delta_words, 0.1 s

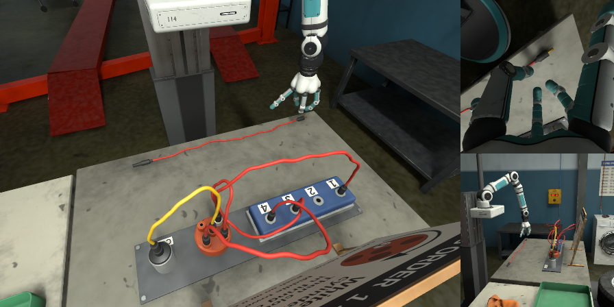R 300 547 746, 9 100 3, 41 -1 -91, 32, tips 0 -24 146, 112 -36 130, 14 19 146, -14 19 146, -113 -37 129. Base. Camera 637, 2 75 66, 100 -2 0

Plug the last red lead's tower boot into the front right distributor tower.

R right 15 down 21 away 11 tipaway 1 cw 1 close 1t500500500i502499498m500501500r500500500l500500500 B500500500
